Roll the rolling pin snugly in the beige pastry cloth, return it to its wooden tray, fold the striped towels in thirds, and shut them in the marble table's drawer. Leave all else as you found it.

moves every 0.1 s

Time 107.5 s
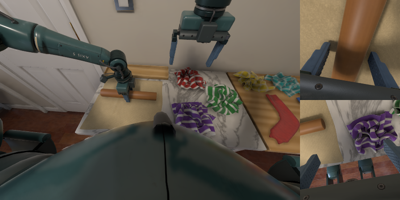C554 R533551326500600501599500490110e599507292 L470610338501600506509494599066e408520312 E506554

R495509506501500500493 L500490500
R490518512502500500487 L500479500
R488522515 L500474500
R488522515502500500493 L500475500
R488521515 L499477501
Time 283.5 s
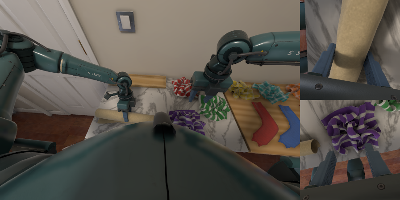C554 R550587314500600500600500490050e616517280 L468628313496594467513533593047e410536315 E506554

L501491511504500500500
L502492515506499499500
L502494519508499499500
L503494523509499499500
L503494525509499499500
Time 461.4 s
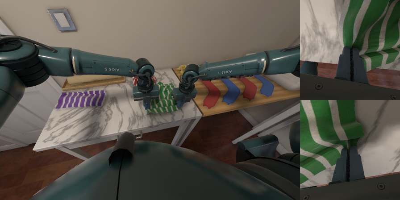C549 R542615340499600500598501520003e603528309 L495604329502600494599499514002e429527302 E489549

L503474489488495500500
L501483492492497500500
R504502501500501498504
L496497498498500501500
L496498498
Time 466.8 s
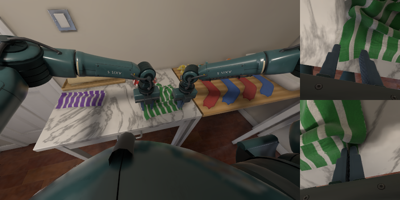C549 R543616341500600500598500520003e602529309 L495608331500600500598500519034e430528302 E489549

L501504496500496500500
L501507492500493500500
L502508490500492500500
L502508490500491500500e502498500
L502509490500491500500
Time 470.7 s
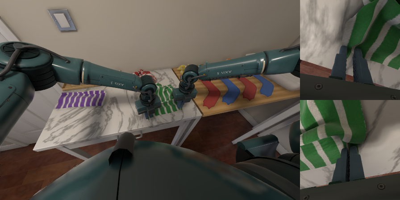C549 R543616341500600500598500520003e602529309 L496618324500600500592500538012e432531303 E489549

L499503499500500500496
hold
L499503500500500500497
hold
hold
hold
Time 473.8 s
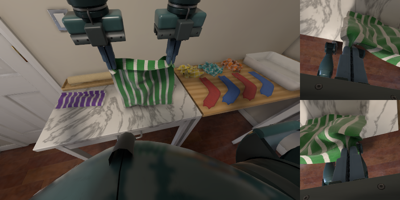C549 R516541331497599513598500520003e589495303 L469541322498599514598500520002e405495279 E489549

R485467487 L485468486501500501500e491487482
R486468485501500500500 L486467485501500501500e491487481
R486468483502500501500 L486467483502500501500e491488481
R486467482 L485467482e491490481
R486467481502500500500 L486467481501500500500e492491481
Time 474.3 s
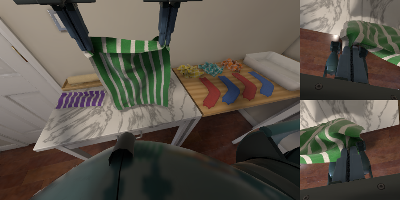C549 R508523323496599516598500520003e582486300 L461523313497599516598500520002e400489269 E489549

R487469482 L487469483501500500500
R492481489 L492481489
R497493496 L497493496
hold
hold
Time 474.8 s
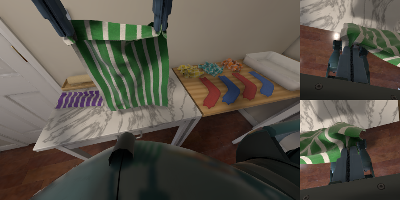C549 R505516319497599516598500520003e578482297 L458516309497599517598500520002e398487265 E489549

hold
hold
hold
hold
hold
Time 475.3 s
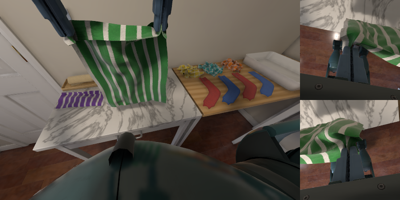C549 R505516319497599517598500520003e578482297 L458516310497599517598500520002e399487265 E489549

hold
hold
hold
hold
hold
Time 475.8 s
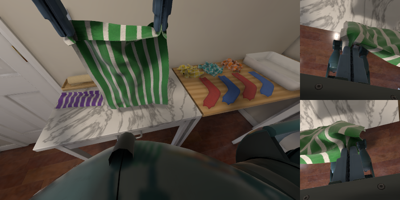C549 R505516319497599517598500520003e578482297 L458517310497599517598500520002e399487265 E489549

hold
hold
hold
hold
hold
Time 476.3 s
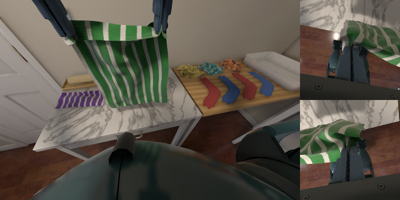C549 R505516319497599517598500520003e578482297 L458517310497599517598500520002e399487265 E489549

hold
hold
hold
hold
hold
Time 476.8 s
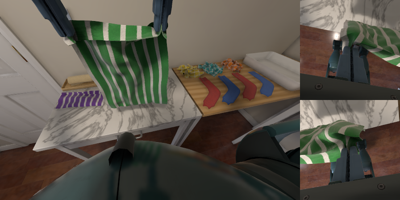C549 R505516319497599517598500520003e578482297 L458516310497599517598500520002e399487265 E489549

hold
hold
hold
hold
hold
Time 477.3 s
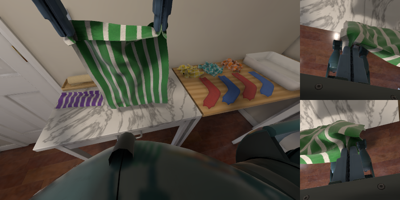C549 R505516319497599517598500520003e578482297 L458517310497599517598500520002e399487265 E489549

hold
hold
hold
hold
hold
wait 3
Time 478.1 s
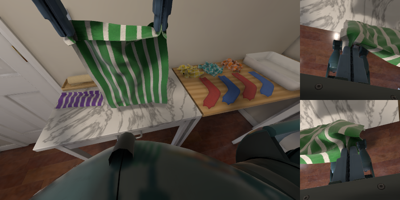C549 R505516319497599517598500520003e578482297 L458517310497599517598500520002e399487265 E489549

hold
hold
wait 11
R500504495 L499502495
R500507490498500500500 L499504489498501500500
R499508486 L499505486
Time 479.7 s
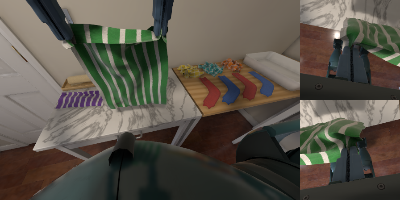C549 R505518316497599515598500520003e579482297 L458518307497599515598500519002e398487264 E489549

R499508486497501499500 L499506486497500500500
R500508486497501499500 L498506487
R500509487497500499500 L498506487497500499500
R500509487e502498498 L499505486497500499500
R499509487498500500500e501498497 L499505486
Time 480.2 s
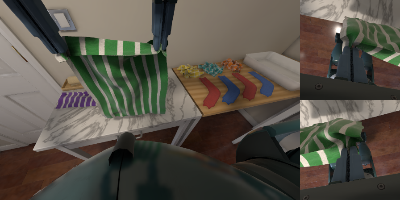C549 R505523309498599511598500520003e579482297 L457521299498599511598500520002e394489262 E489549

R500508488497500500500 L499506488498500500500
R500508490497500499500 L499507490497500500500
R500510494 L499508494
R499511497 L499510497e496501497
R500511500 L499511500
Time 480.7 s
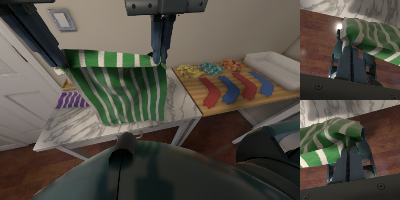C549 R504528305499600508598500520003e579483297 L457525296498600508598501520002e392490261 E489549

R500511501 L500511501
R500512503 L500512503
R499512505 L499512505
R498511508 L498512508
R498512510 L498511510
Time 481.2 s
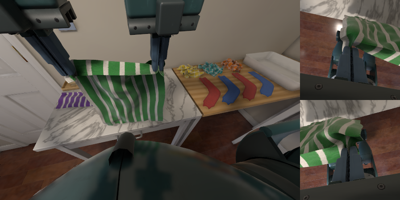C549 R504534308499600508598500520003e579485300 L456532298498600508598501520002e391492262 E489549

R498512512 L498511512
R497512513e498503504 L498511513
R497512514 L497513515
R497514516 L497515516501500499500
R496517519 L497517519
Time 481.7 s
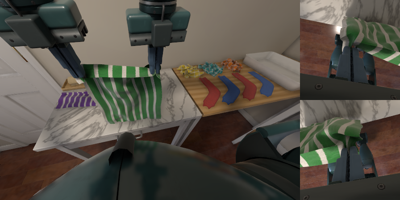C549 R502541316499600508598500520003e578488303 L455539306498600508598500520002e391496266 E489549

R496520522 L496519522e501507508
R496521523 L496521524
R496522524500500501500 L496522525
R495523525 L496524525
R495524525e493510510 L496524525
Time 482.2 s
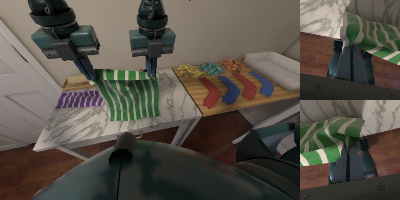C549 R500553328498600508598500520003e575494309 L453550319498600508598500519002e391501272 E489549

R496524525 L496523525
R496522525 L496522525
R496523525 L497523525
R495523525 L497524526
R495523525 L496523525e507509512
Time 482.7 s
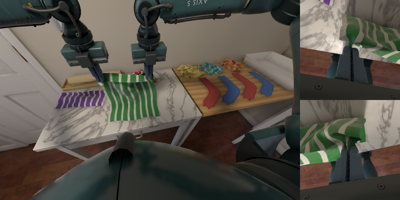C549 R498564340499600508598500520003e571501315 L451562331498600508598500519002e394508279 E489549

R496522524 L496522524
R496521523501500501500 L496521523501500500500
R496521522502500501500 L497521522
R496520521 L497520521502500500500
R497520520502500500500 L497520520
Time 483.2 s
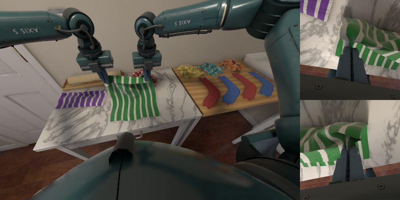C549 R496577354498600509598500520003e566508320 L449574344498599510598500519002e397514284 E489549

R497519520e490509505 L497520520
R497519520 L497519520501500500500
R496519521501500501500 L497519520502500500500
R496519521502500501500 L497519521
R496519520 L498519521502500501500
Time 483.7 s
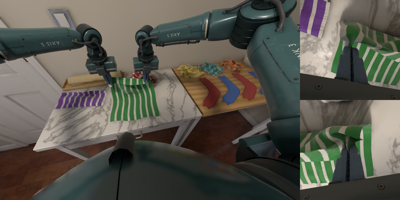C549 R494587364497599512598500520003e561515323 L447584355498599512598500519002e401520290 E489549

R497520520502500500500 L497520520
R497520520 L497520520
R497518519 L497518519501500500500
R498511512501500500500 L498511512
L499504504501500500500
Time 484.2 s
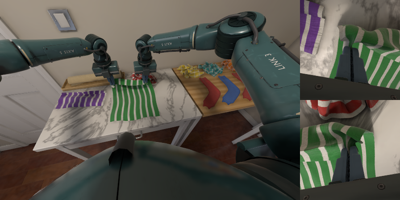C549 R493596373498599513598500520003e555522325 L445593363497599513598500519002e406526294 E489549

hold
R500499500
hold
hold
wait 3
R501504501 L501505502
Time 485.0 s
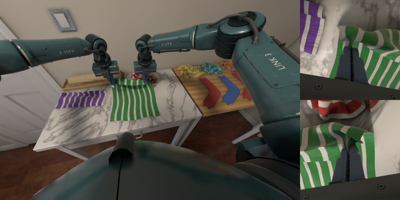C549 R493595373498599513598500520003e555522325 L446593363497599514598500519002e406526294 E489549

R502509503499501500500 L502510503499500500500
R502512504498501500500 L503513504498500500500
R502512504498500500500 L503513504498500499500
R502511503 L503513502
R503511501499500500500 L503513501499500500500
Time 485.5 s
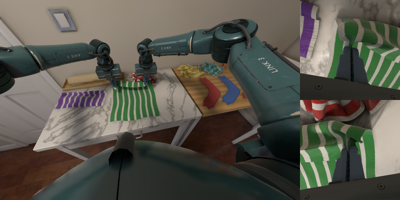C549 R494601374498599511598500520003e554526325 L447599365498599511598500520002e409530296 E489549

R503511498498500499500 L503513498498500500500
R504511496497500499500 L503513496497500500500
R504512493 L504514493
R505512492498500500500 L504514492498500499500
R504511491497500500500 L504513491498500499500
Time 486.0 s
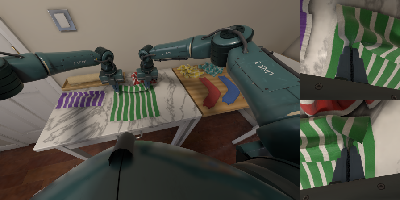C549 R496607372499600508598500520003e555529326 L449605363498600508598500520002e410534297 E489549

R504510491 L504513491497500499500e501501500
R504509490498500499500e502500500 L504512490497500500500e500501500
R504508489497500499500 L504509489498500500500
R503507489 L503508489498500499500
R503508488498500500500 L503509488497500499500
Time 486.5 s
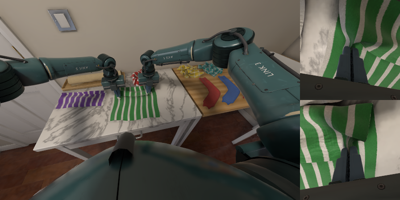C549 R498611367499600503598500520003e557530326 L451611358499600504598500520002e410536297 E489549

R503507488497500499500 L503508489497500499500
R504506489 L503507489498500500500
R502504493 L501504493
R501501498499501500500
L500500500
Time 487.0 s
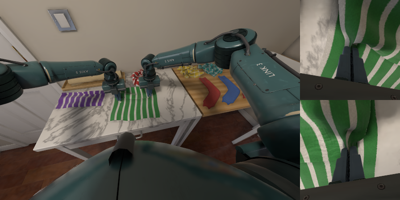C549 R499614362500600500598500520003e558531326 L452615353500600500598500520002e408536296 E489549

R500500500500500500500
hold
hold
R500502499500501500500 L501502499500501500500
R499503498500502500500 L502503498500502500500
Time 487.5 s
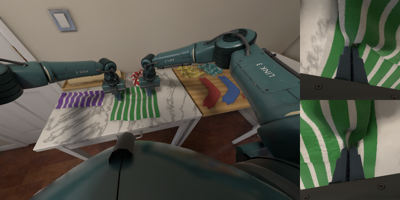C549 R499614362500600500598500519003e559531326 L452615353500600500598500519002e408537296 E489549

R499504497500502500500 L503504498500503500500
R499503497500502500500 L503504498500503500500
R499503497500503500500 L503504497500503500500
R500503497500503500510 L502504497500502500510
R501502498500501500505 L499502498500501500506
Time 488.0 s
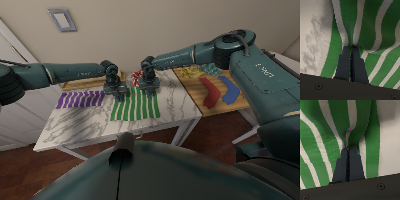C549 R499616361500600500599500515004e558531326 L453617351500600500599500515008e409538296 E489549

R503501500500500500508 L497501499500500500504
R504500501 L496500500
R504500501500500500509 L496500500500500500509
R504500501 L496500500
R504500501500500500506 L496500499500500500506
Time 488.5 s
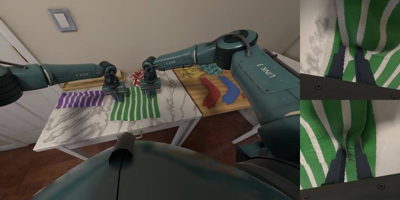C549 R501617361500600500599500515018e560531326 L452617351500600500599500515018e407538296 E489549

R504500501 L496500499
R504500500500500500506 L496499500500500500506
R504500500 L496500500
R504500501500500500506 L496500500500500500506
R504500501 L496500499
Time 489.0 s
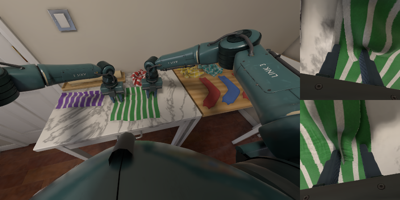C549 R503617361500600500599500515036e562531326 L449617351500600500599500515036e406538295 E489549

R504499500 L497499499
R503492500 L498492500
R501486500 L499485500
R500482500 L500481500
R500482498 L501482498
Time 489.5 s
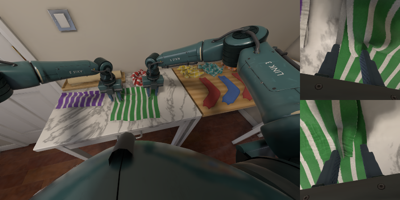C549 R504612361500600500599500515036e564529325 L449612351500600500599500515036e404535294 E489549

R501485486502501500500 L502485489501501500500
R502489473503502501500e514480494 L503488478503502501500
R504490466504502501500e516479493 L503489473505502501500e484484488
R504489465504502501500 L504490472505502501500
R504490465504502501500 L504490473504501501500
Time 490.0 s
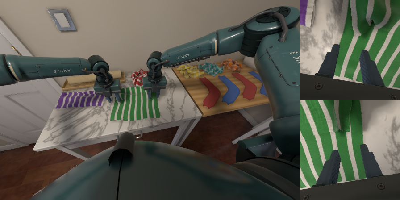C549 R505605348498600506599501512036e571519322 L450605341499600507599500512036e398528289 E489549

R503491465504502501500 L504490473504501501497
R503490465504502500500 L504489473504502501497
R503490468504501500500 L504491474504502501500
R502494480503501500500 L503495484
L501498495
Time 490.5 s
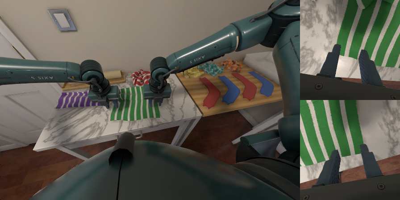C549 R506600332497599514600501509036e575513320 L452600328497599514600501509033e392523284 E489549

hold
hold
R496504514498499500496 L501504513498500500500
R493509529496498500500 L502509526496500499500
R491512537495498499497e486514508 L503512533495500499500
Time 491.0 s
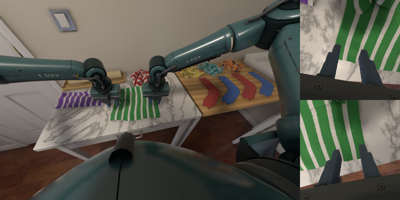C549 R505602338498599511599501510032e573515321 L452602333498599511600501510033e395525287 E489549

R491511536495498499495e483514508 L503512532496499499497
R491510535496498499500e482517508 L503511531496499499497
R492511536496498499497e482518507 L502511531496500499500
R492511536496498499500e478519507 L502511532496500499500
R492509533496498500500e478519506 L502510529496499499500
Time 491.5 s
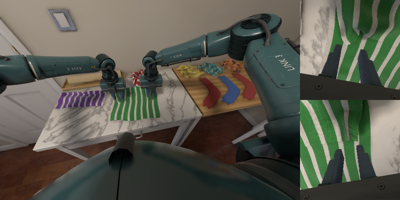C549 R501608357500600502599500514024e563524325 L454608350500600502599500510030e406532295 E489549

R495506520 L502506518
R498502508 L501502507
R500499501
hold
R500501500 L500501500500499500503
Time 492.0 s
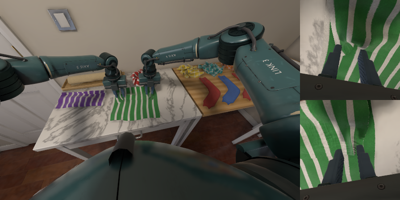C549 R500609362500600500599500515024e560527326 L454609354500600500599500511030e410534297 E489549

R500505500 L500505500500495500500
R499509498 L501510499500490500503
R499512498 L502513499500487500500
R500512498 L502512500500488500500
R500510499 L501510500500492500500
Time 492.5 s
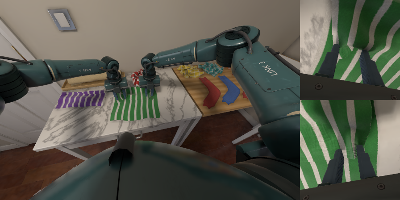C549 R499614361500600500599500515024e559530326 L455614354500600500596500527036e411537297 E489549

R500508500 L501508500
R500507500 L500507500
R500507500 L500507500
hold
hold
